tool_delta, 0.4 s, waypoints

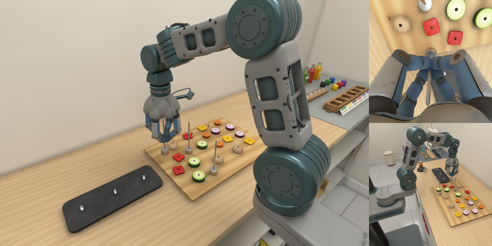R -70 399 564, 0 100 0, -35 0 -94, 0, tips 0 -10 154, 9 0 153, 0 8 153, -9 0 153. Base. Camera 516, 0 52 86, 100 1 0

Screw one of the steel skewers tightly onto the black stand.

R460574488500500449500t500515490i477500483m500479485r524500482 B500500500
